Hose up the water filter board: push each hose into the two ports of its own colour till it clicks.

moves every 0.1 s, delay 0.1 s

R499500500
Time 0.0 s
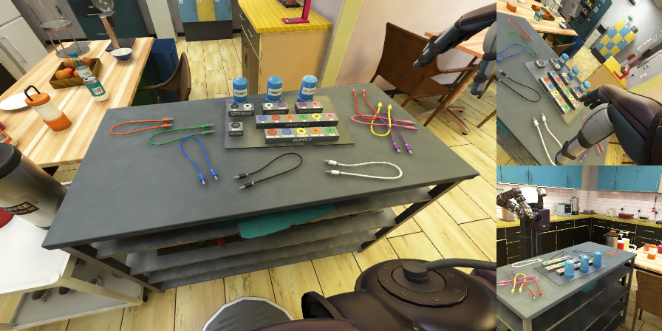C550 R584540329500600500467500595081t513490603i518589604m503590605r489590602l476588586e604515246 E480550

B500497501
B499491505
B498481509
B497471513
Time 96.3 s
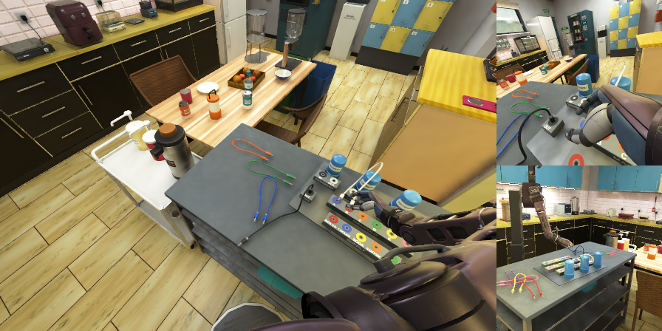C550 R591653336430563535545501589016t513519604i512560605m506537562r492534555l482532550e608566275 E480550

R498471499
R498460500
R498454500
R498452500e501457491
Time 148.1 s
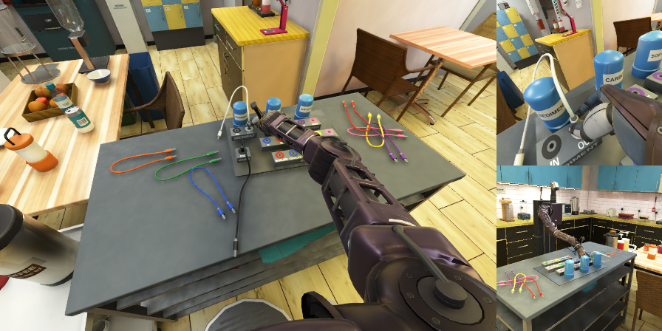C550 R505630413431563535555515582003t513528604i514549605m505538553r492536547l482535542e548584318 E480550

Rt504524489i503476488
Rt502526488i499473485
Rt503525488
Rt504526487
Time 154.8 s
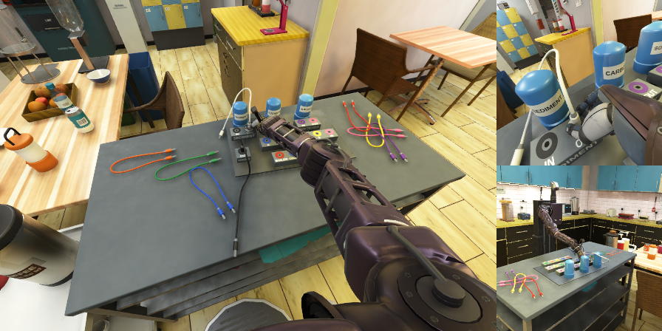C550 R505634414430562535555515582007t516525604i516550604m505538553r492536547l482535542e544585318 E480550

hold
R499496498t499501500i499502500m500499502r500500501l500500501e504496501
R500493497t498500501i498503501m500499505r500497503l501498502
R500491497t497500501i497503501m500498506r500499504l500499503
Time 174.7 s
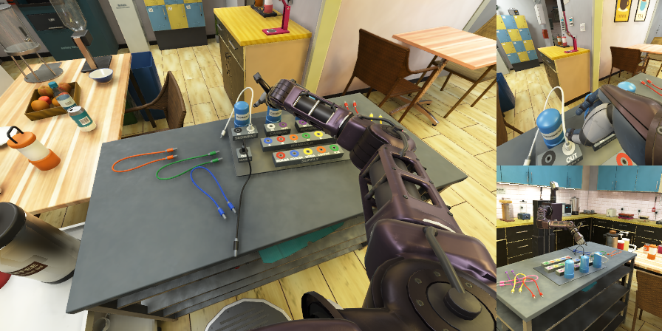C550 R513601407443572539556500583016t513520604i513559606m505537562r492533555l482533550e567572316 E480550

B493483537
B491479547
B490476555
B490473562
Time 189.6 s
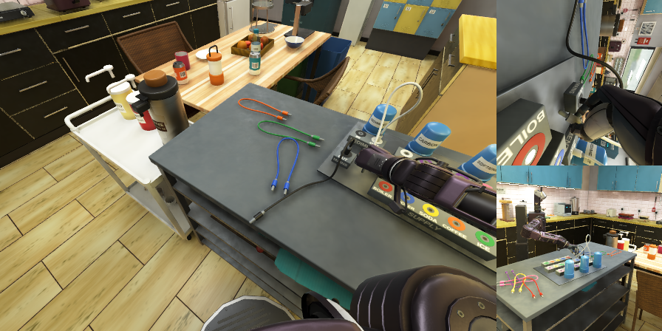C550 R588610343547565560421500561002t511529604i513549605m505538553r492536547l482535543e614560246 E480550

R499506500
R499505500t504516494i503484493
R499503500t501506498i501494498
R499501500t500499500i500501500
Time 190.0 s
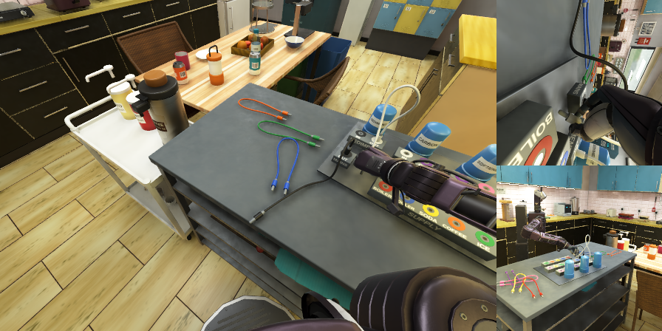C550 R588613343547565560421500561002t511528604i513549605m505538553r492536547l482535543e614561246 E480550

Rt500497500i500503500
Rt500496500i499505500
Rt501492500i499510500m500498503r500498502l500499503
Ri499508500m500498504r500499503
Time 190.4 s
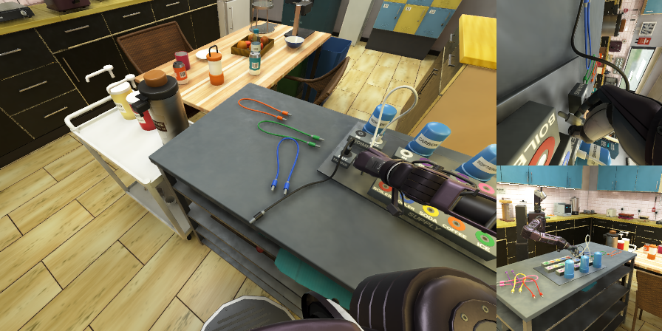C550 R588613343547565560421500561008t511524604i513553605m505538553r492536547l482535543e614561246 E480550

Rt501496500i500505500m500500505r500498506l501498505
Rm500500505l500500503
Rm500500505r500500503l500500503
R498499500m500500504r500500502l500500501
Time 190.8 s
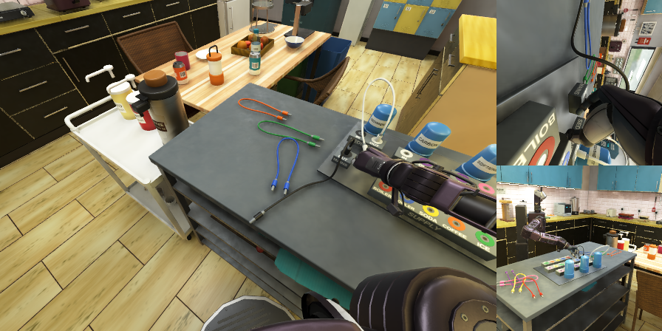C550 R588613343547565560421500561016t512519604i513559605m506536559r492534553l482534548e614561246 E480550

R495494496r500500502l500500501
R492489491l500500501
R491487489e500500488
R491486489l501499501e499501489
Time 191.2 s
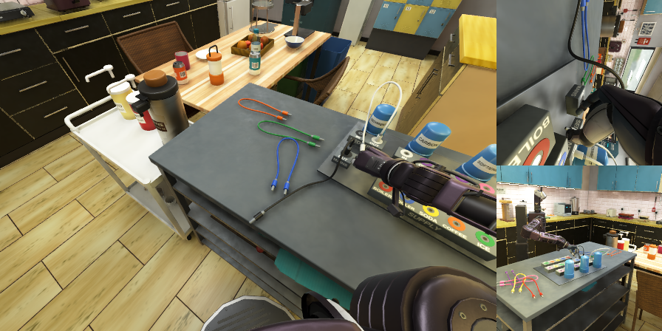C550 R587611341547565560421500561016t512519604i513560605m506536562r492534555l482534549e614560245 E480550

R491487490e500497490
R491488490
R494492494
R497497498
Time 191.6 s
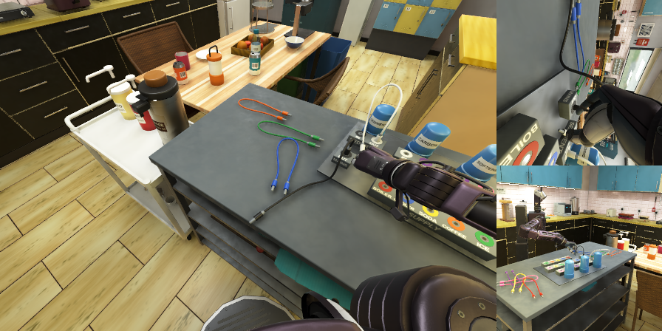C550 R583605336547565560421500561016t512519604i513560605m506536562r492534555l482533550e614560241 E480550

hold
hold
hold
R497497497
R495496494
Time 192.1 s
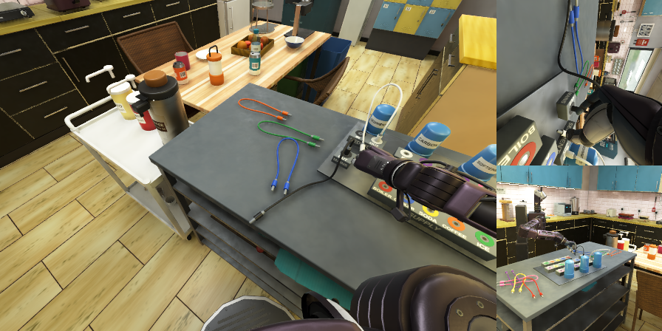C550 R583605336547565560421500561016t512519604i513560605m506536562r492534555l482533550e614559240 E480550

R495497495
hold
hold
hold
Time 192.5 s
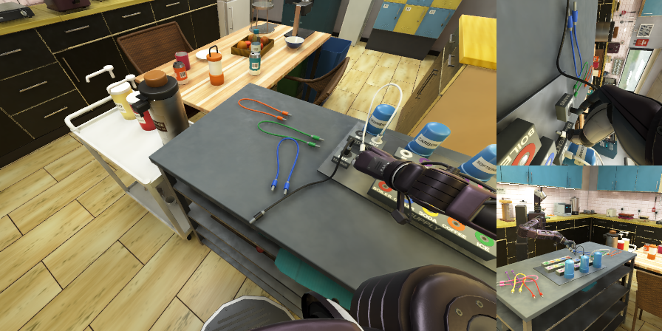C550 R582604334547565560421500561016t512519604i513560605m506536562r492534555l482533550e614559239 E480550

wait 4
R498498500
R498492500e500493500
R499484500e500485499
R499477500e499478499
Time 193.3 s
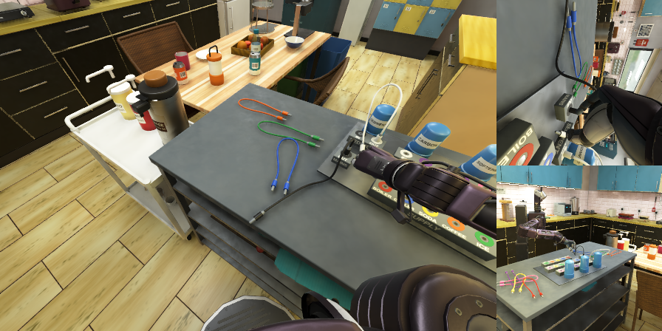C550 R582603334547565560421500561016t512519604i513560605m506536562r492534555l482533550e613559239 E480550

R499472500e500474500
R499477501e500479500
R499480501e500480500
R499479500e499479501
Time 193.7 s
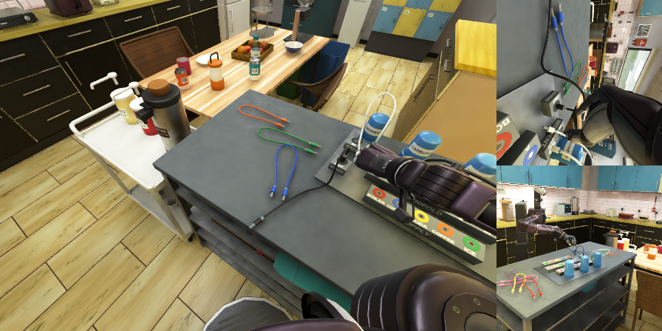C550 R582602334547565560421500561016t512519604i513560605m506536562r492534555l482533550e614558239 E480550

R498478500e500477500
R498479500e500478500
R499485500e500481500
R499492500e500489500
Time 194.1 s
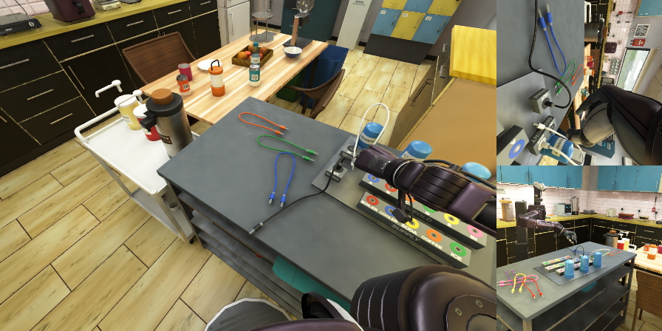C550 R582603334547565560421500561016t512519604i513560605m506536562r492534555l482533550e614558239 E480550

hold
hold
hold
hold
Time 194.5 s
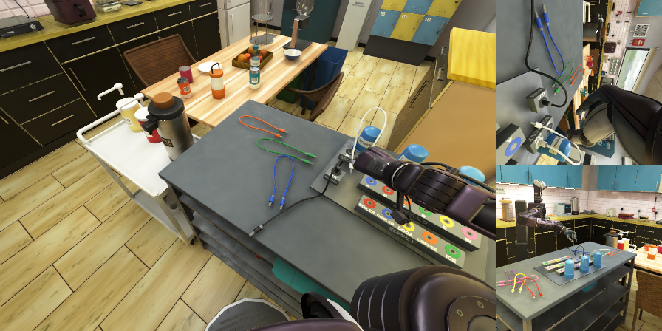C550 R582604334547565560421500561016t512519604i513560605m506536562r492534555l482533550e613559239 E480550

R501500506496501500500
R503501512491501500500
R506502520487501500500
R508501527484501500500
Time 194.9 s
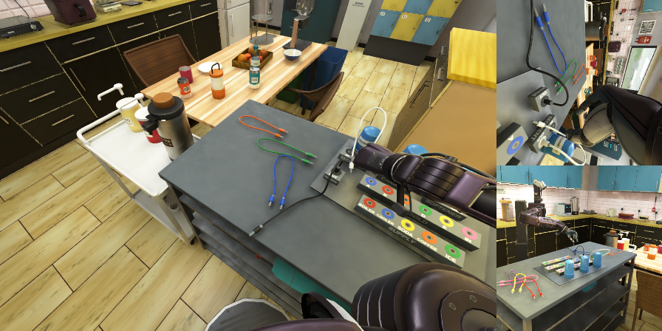C550 R583604337547570554422505562016t512519604i513560605m506536562r492534555l482533550e614556243 E480550

R509500533482502501500
R510500537482502501500
R510501538483501502500
R510503536483501502500
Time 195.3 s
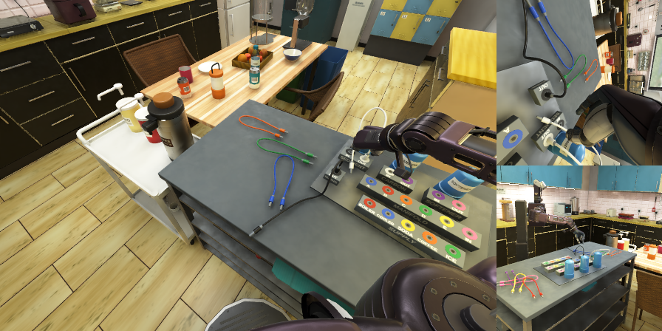C550 R588605351547582534423519560016t512519604i513560605m506536562r492534555l482533550e613552261 E480550

R509509532482501502500
R507515526483502501500
R505522519483502501500
R504527513483501501500
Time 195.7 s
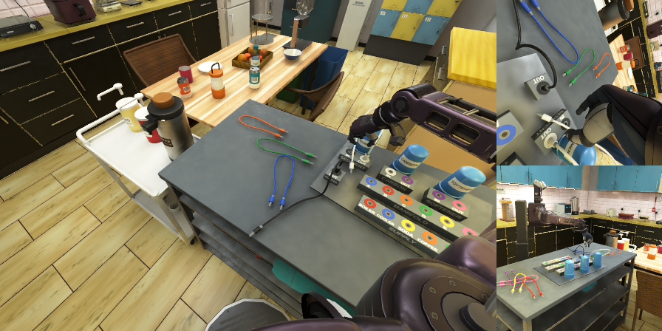C550 R592610362544589511423532555016t512519604i513560605m506536562r492534555l482533550e607555281 E480550

R503530509483501501500
R503530507484502501500
R504529504487502501500
R504526501491501500500
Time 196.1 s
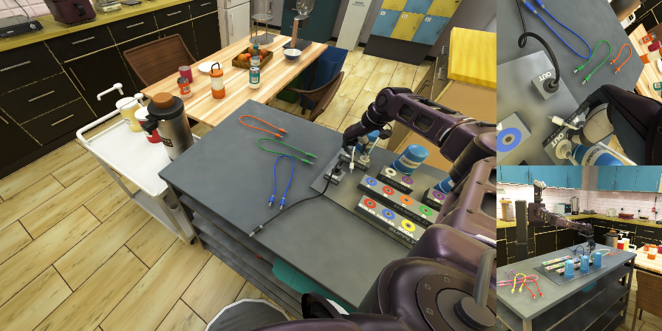C550 R593623366542590487422542547016t512519604i513560605m506536562r492534555l482533550e597560296 E480550

R504520499496500500500e488507511
R503513498
R502505499
R500501499
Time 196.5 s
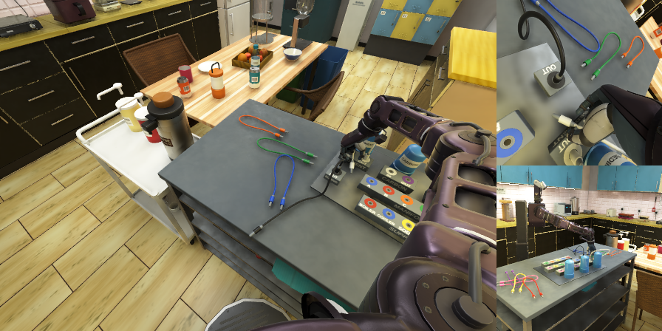C550 R595631365541589482422545544016t512519604i513560605m506536562r492534555l482533550e591563302 E480550

hold
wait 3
R499499498
hold
R500499498
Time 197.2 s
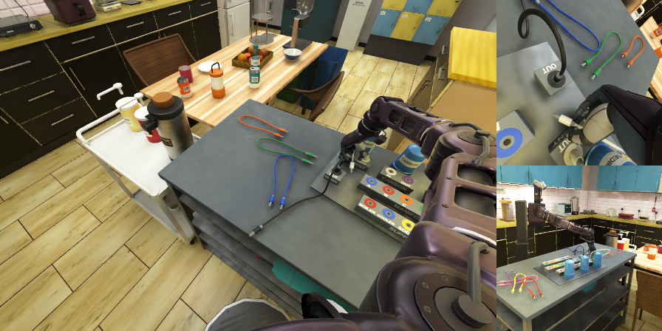C550 R595631365541589482422544545016t512519604i513560605m506536562r492534555l482533550e591563302 E480550

hold
hold
hold
R500502498t501503500i500498500
R502506498499500500500t501510498i501491498m500500499r500500499l500500499
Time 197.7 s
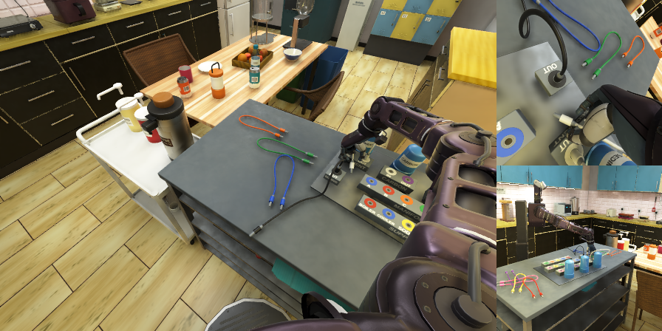C550 R595631365541589482422544545016t512519604i513560605m506536562r492534555l482533550e591563301 E480550

R503510498t500504500i500497500m500500501r499500500l500500501
R502512498t501511497i501490497m500500499r500500499l500500499
R501511498t500496501i499503501m500500501r500500501l500500501
R500508498
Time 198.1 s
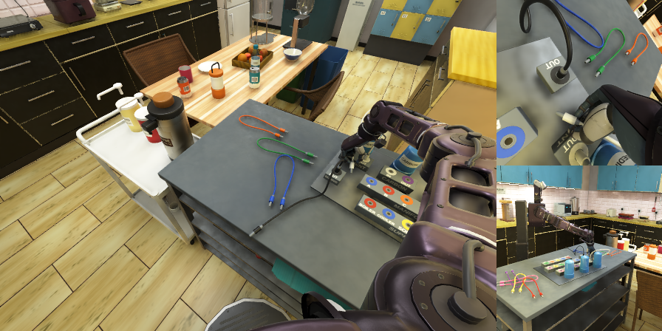C550 R596635365541589481422545544007t513526604i513554604m506536562r491534555l482533550e590565302 E480550

R500504499i499506502
hold
hold
hold
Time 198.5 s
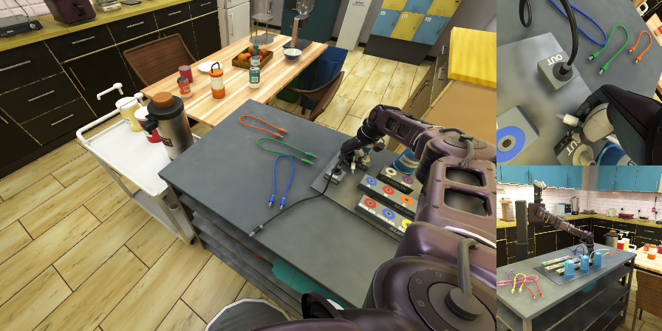C550 R597638365541589482422545544013t513522604i513557605m506536562r492534556l482533550e589566303 E480550

R499499498t500506500i500495500
R500498497
R501498497i501494500
R501499498t500505500i501494500
R501499498t500504500i501494500
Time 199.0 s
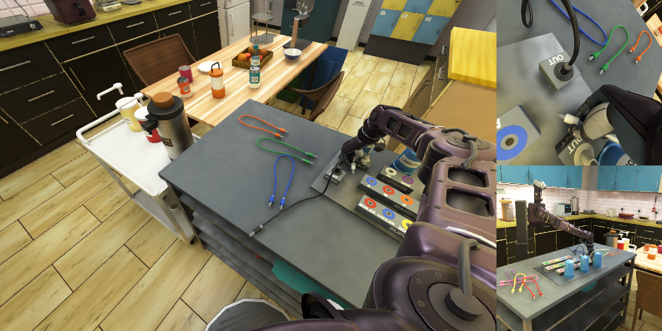C550 R597637364541589482422545544005t513527605i513552606m506536562r492534556l482533550e590566302 E480550

Rt500503499i500496499
R498495499t501510497i502489496m500500498r500500498l500500498
R497491500t502517493i503483492m500500497
R496486500t502519492i503482492r500500497l501500498
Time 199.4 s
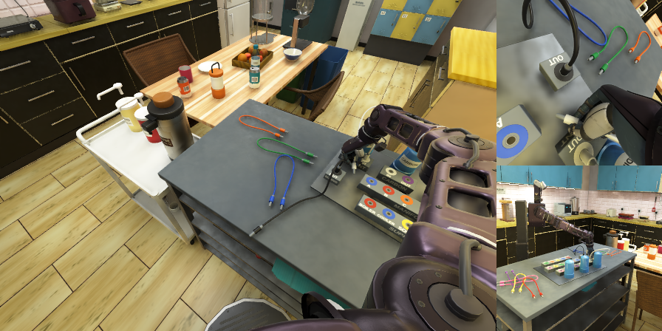C550 R597636364541589481422545544003t513528605i514550606m506536562r492534555l482533549e590566302 E480550

R496484500t502521492i503481492m500500497l501500498
R497488500t502520492m500500497r500500498
Rr500500498l500500498
Rm500500497r500500498l500500498
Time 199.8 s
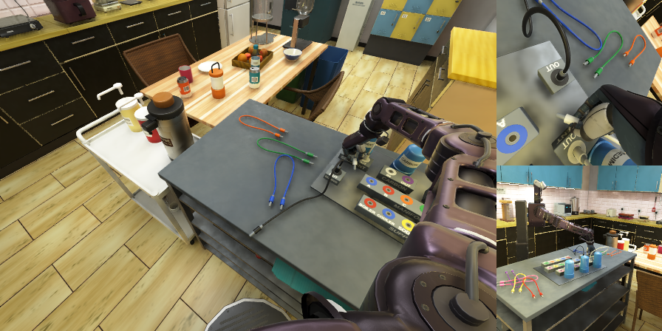C550 R596631365541589482422545544002t513529604i513550605m506537558r492534552l483533547e592564301 E480550

hold
Rm500500497r500500498l500501498
hold
hold
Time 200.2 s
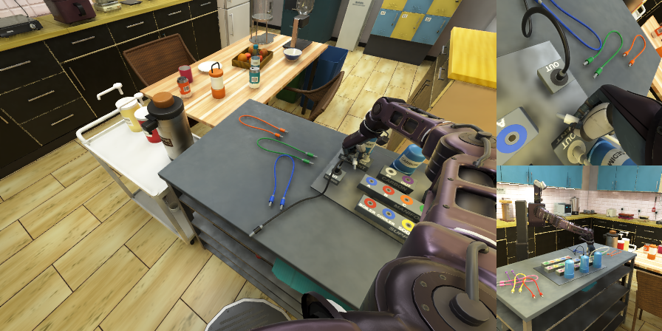C550 R596631365541589481422545544002t513529604i513550605m506537555r492534550l482533545e591564301 E480550

Rt502519493m500501498r500501498l500501499
hold
Rt503525489i505475488l500501499
Rt503527488i505474487r499501499l500501499
Rt503527487i505473486
hold
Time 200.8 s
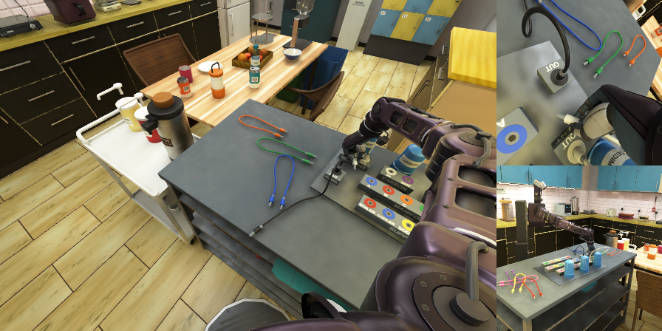C550 R596631365541589481422545544002t513529604i513549605m506538553r492535548l482535543e591564301 E480550

R498493498501501500500
R498482498502501499500
R499469497506503498500
R500459496511505497500
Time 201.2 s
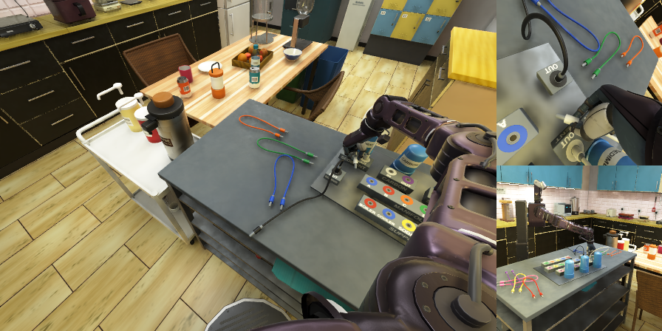C550 R596627364542589483423545546002t513529604i514549605m506538553r491535547l482535543e595560298 E480550

R501454494515507495500
R502454492517507494500
R504458489517507494500
R506466486516507494500
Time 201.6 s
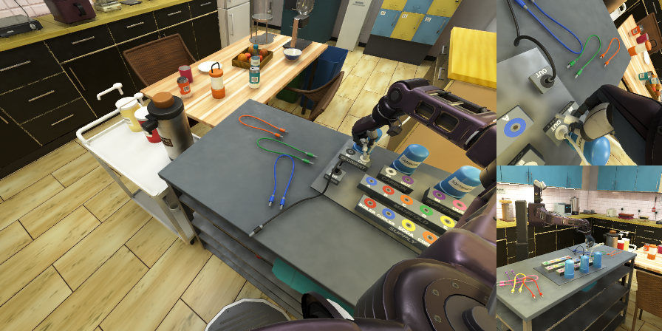C550 R597608363548588499432538562002t512529604i514549605m506538553r491535547l482535543e605554284 E480550

R510476485516507493500
R514485485515507492500t505527487r500501499
R520493487515507492500
R526501490515507492500
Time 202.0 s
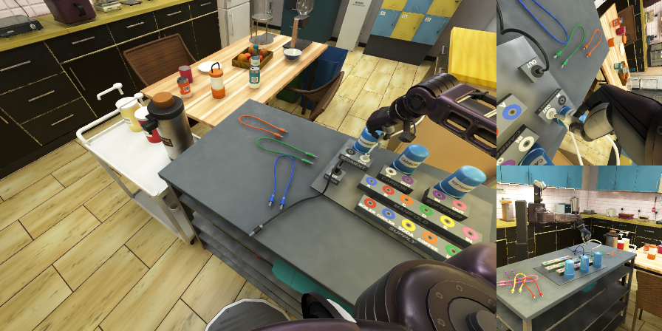C550 R602599358556582511441530575002t512529604i514549605m506538553r491535547l482535543e610553273 E480550

R531508494515507492500
R533514497515507491500
R531519498514507490500
R525523498514507490500
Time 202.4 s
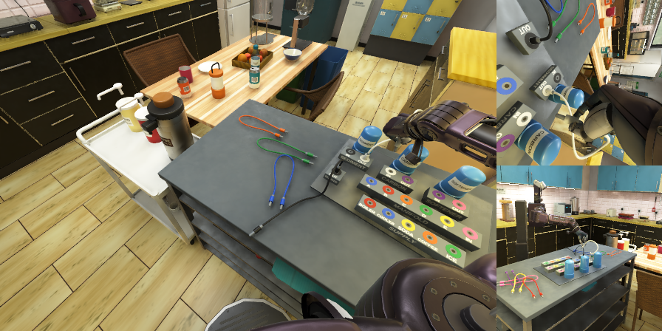C550 R617603355569569523455517587002t512529604i514549605m506538553r491536547l482535543e613552262 E480550

R518526499514507489500
R510528499514507489500
R504528500512506490500
R502528501510505492500
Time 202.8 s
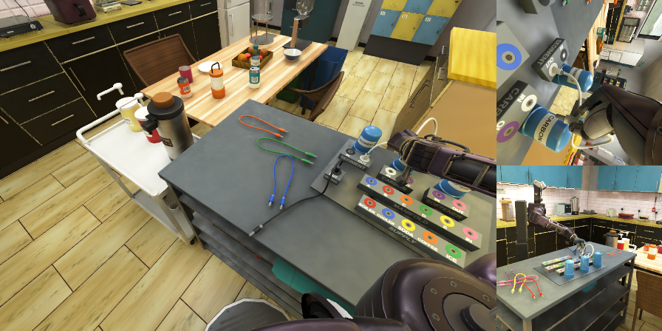C550 R624614354581552527465505594002t512529604i514549605m506538553r491536547l482535543e612555266 E480550

R501524501507503495500
R500517500
R499509499t506527487
R499503499
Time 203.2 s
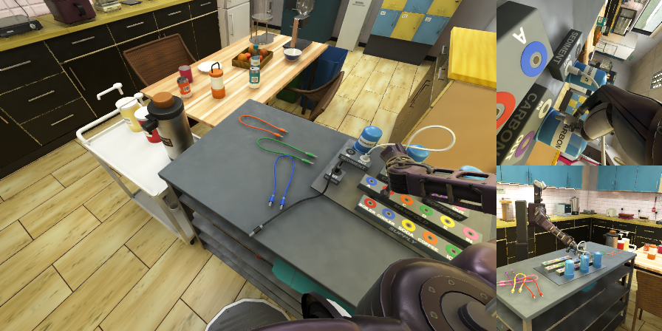C550 R625623355585545528469500595002t512529604i514549605m506538553r491536547l482535543e610557272 E480550

hold
R499500500
hold
R499499500
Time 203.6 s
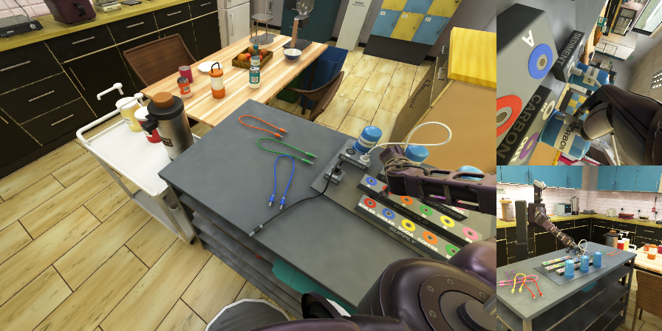C550 R625623355585545528469500595002t513529604i514549605m506538553r491536547l482535543e610557272 E480550

hold
hold
hold
hold
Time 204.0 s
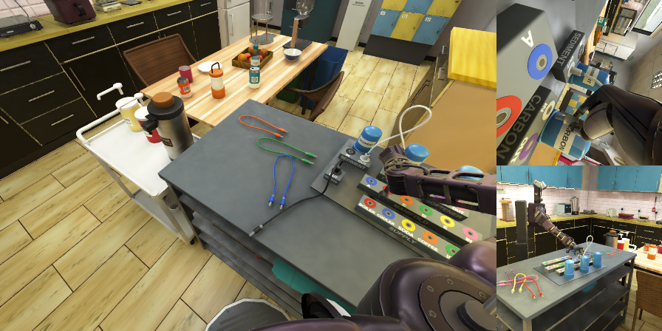C550 R625623355585545528469500595002t513529604i514549605m506538553r491536547l482535543e610557272 E480550

hold
hold
hold
hold
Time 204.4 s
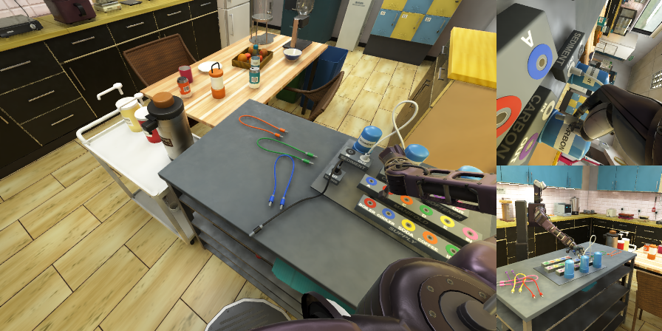C550 R625623355585545528469500595002t513529604i514549605m506538553r491536547l482535543e610557272 E480550

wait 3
Rt507527487
hold
R499500499
R499501499501500502500
R499503498502500504500
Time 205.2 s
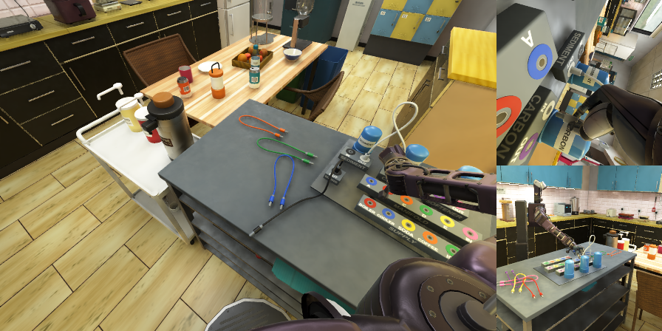C550 R625623355585545528469500595002t516529604i514549605m506538553r491536547l482535543e610557272 E480550

R499504498504499506500
R499504498504499507500t502527487
R499503498504500507500
R499502499503500505500
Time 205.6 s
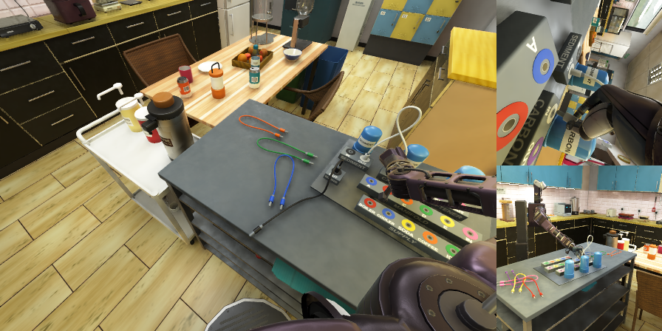C550 R625625354581550531468493595002t517529604i514549605m506538553r491536547l482535543e610557271 E480550

R499501500t500527487
R499502500
R499503500
R499503499500500501500
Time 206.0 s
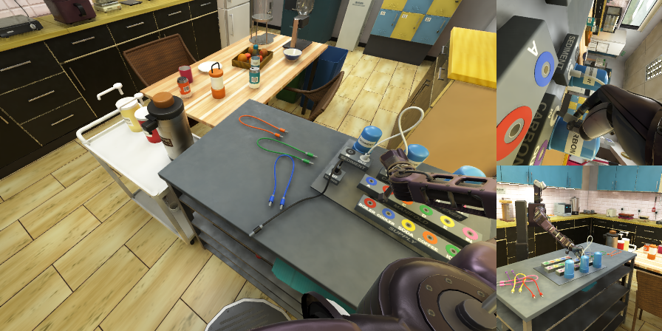C550 R625627354578553532469489594002t516530604i514549605m506538553r491536547l482535543e610557272 E480550

R500503500499500504500
R501504500497499507500
R501504500496499508500
R500504500497499508500
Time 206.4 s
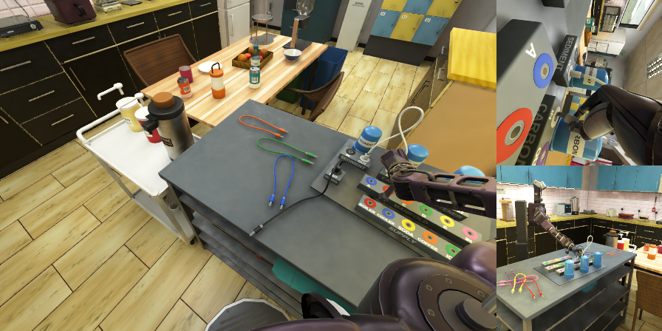C550 R625627354576557532469488594001t514530604i513550605m506538553r491536547l482535543e611557271 E480550

hold
hold
hold
R500500499
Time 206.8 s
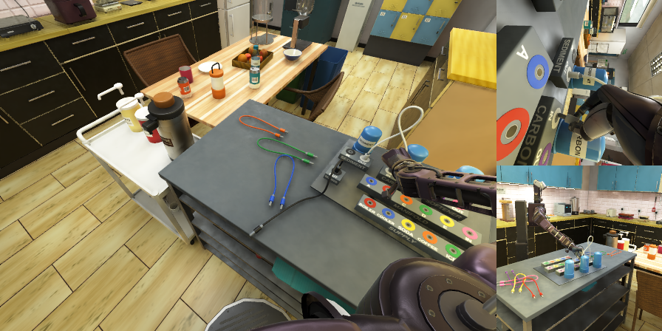C550 R625627355571563532469488594001t513530604i513550605m506538553r491536547l482535543e611556270 E480550

R500495498
R501494496
R501493495
R501495495
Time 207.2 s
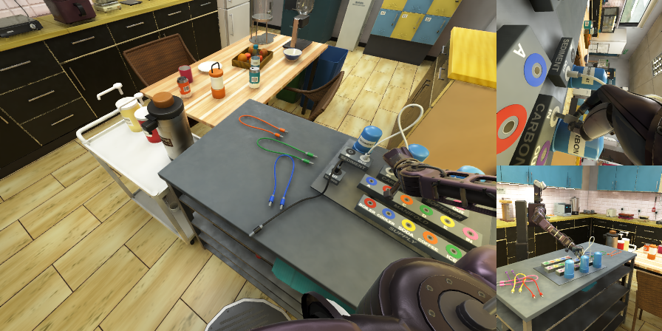C550 R625626353571563531469489594002t514530604i514550606m506538553r491536547l482535543e611556267 E480550

hold
hold
hold
hold
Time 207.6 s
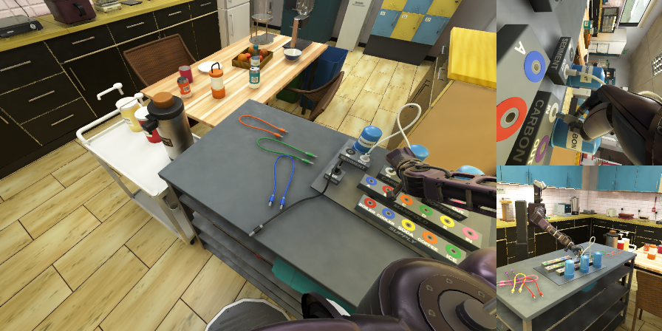C550 R626625352571563531469489594002t514530604i514550606m506538553r491536547l482535543e612555266 E480550

hold
R498499501
hold
hold
R499500500
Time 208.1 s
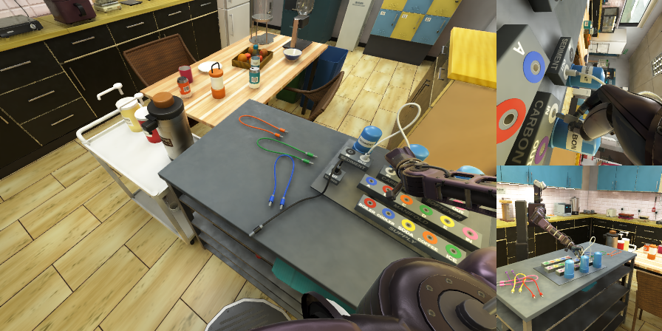C550 R626625353571563531469489594002t514530604i514550606m506538553r491536547l482535543e612555266 E480550

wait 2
R500501501
R501502503t502526488i505472485
R500503503
R499503501
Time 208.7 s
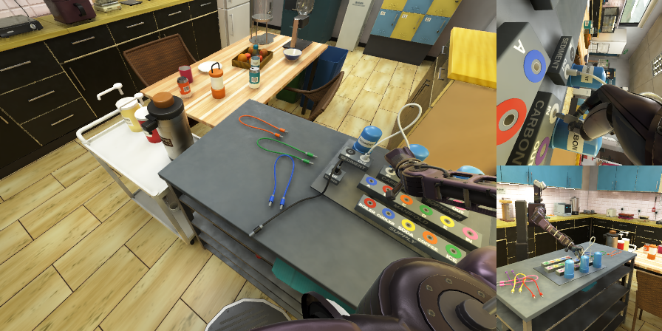C550 R626626353571563531469489594002t514530604i514550606m506538553r491536547l482535543e612556267 E480550

R499503500
R498503500499500500500
R497502500498500500500
R496503500496500499500
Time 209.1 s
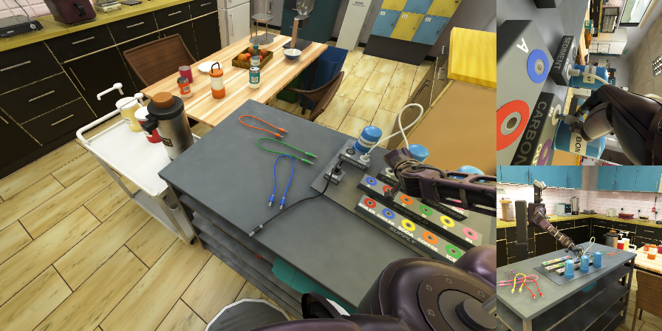C550 R626627354571564531469489594002t512530604i513550605m506538553r491536547l482535543e611556269 E480550

R496502501495500498500
R496502501495500498500
R497501500497500499500
hold
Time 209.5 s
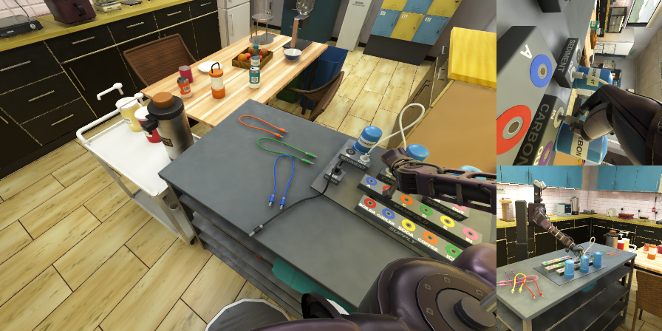C550 R625628354572564527469495595001t512530604i513550605m506538553r491536547l482535543e611556270 E480550

Rt506526488
hold
hold
R500501498501500500500t506528486i506471484
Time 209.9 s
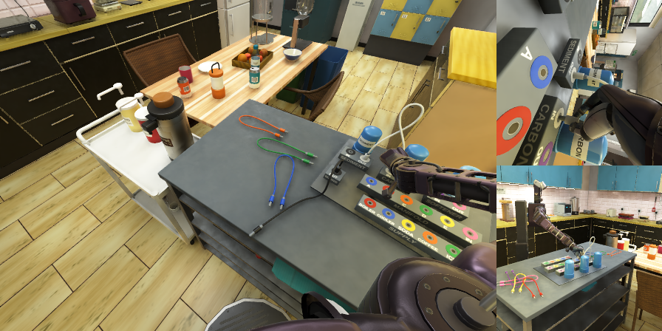C550 R625628354572564526469496595002t512530604i513550605m506538553r491536547l482535543e611556270 E480550

R501502497502500499500t506529485i506470483
R501504497502500499500
R500506498
R500508498
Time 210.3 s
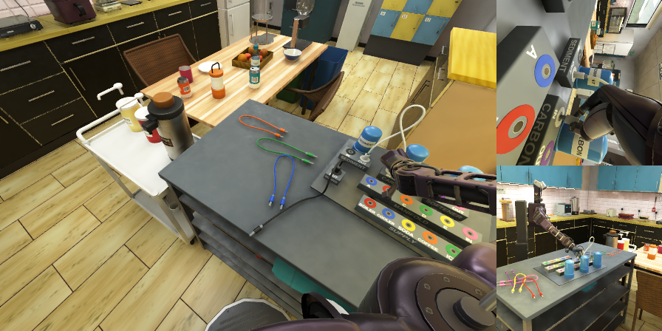C550 R625628354573562528468494595001t512530604i513550605m506538553r491536547l482535543e611556270 E480550

R501509498
R501509498
R501510498
R501512498
